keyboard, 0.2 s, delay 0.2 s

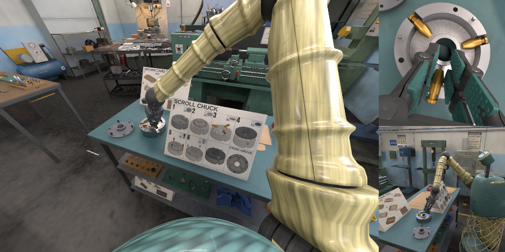R -214 458 591, -29 87 40, 82 1 58, 19. Base. Head -20 40. Camera 554, 0 64 76, 100 0 0

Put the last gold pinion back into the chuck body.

> f12 w3 q1 x8
